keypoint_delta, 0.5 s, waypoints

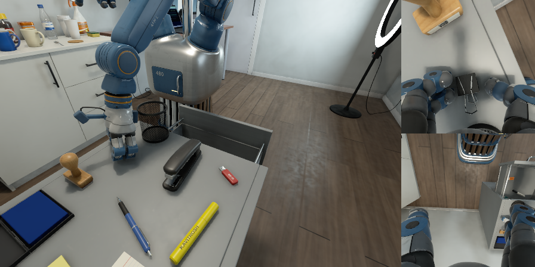R -350 1 726, 0 100 0, 88 0 -48, 115, tips 0 -72 116, 15 70 117, -15 70 117. L -207 316 365, -14 96 -23, -61 10 79, 42, tips 0 35 107, 15 -30 109, -15 -30 110. Camera 569, 2 58 81, 100 -3 0

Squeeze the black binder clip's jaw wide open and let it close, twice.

R500500500 L504461497487503525525501490t500511508i500484507m500485507
